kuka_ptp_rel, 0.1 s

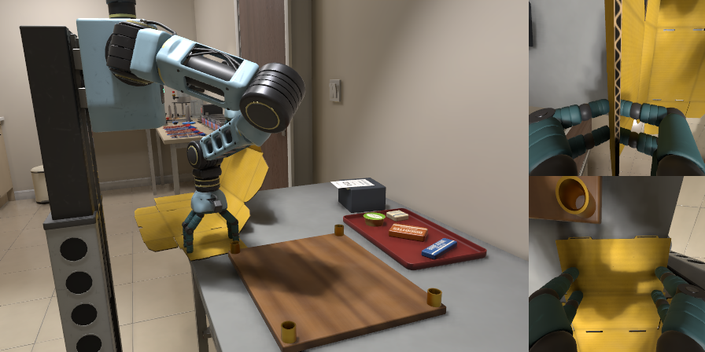R joints 72 38 -129 134 41 -68 -74, 203 -123 15, 0 1 -100, -100 -9 0, 100, tips 19 -58 130, 19 58 131, -19 58 131, -19 -58 131. L joints 74 51 -80 131 78 -94 84, 360 140 206, 6 1 -100, -99 -9 -6, 0, tips 19 1 106, 19 -14 106, -19 -14 106, -19 1 105. Torso joints 767. Base. Camera 60 -1046 401, 29 93 -24, 95 -30 -4

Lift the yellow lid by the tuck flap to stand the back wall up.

R: PTP_REL {A1 0.51, A2 0.12, A3 0.29, A4 -0.35, A5 0.89, A6 0.32, A7 -0.74}
R: GRIP(84.8)
L: PTP_REL {A1 0.06, A2 -0.67, A3 0.01, A4 -1.30, A5 -0.06, A6 0.05, A7 -0.64}
SET_base({forward -4.1, left 0.6, turn_left 0.06})
